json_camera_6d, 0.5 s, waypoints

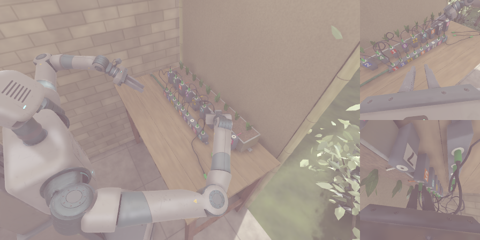R 203 -44 1081, 1 -27 96, -100 1 2, 12. L -237 -195 1109, 75 44 49, 3 72 -69, 30. Base. Camera 885, -1 -69 -73
{"right": {"position": [0.203, -0.044, 1.081], "rotation": [0.015, 0.964, 0.266, -1.000, 0.011, 0.018], "gripper": 0.012}, "left": {"position": [-0.237, -0.195, 1.109], "rotation": [0.657, -0.532, -0.534, 0.026, 0.724, -0.690], "gripper": 0.030}, "base": [0.000, 0.000, 0.000]}

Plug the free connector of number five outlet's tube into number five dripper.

{"right": {"position": [0.201, -0.022, 1.103], "rotation": [-0.116, 0.969, 0.218, -0.977, -0.150, 0.149], "gripper": 0.000}, "left": {"position": [-0.236, -0.195, 1.110], "rotation": [0.659, -0.531, -0.533, 0.026, 0.724, -0.690], "gripper": 0.030}, "base": [0.000, 0.000, -0.001]}
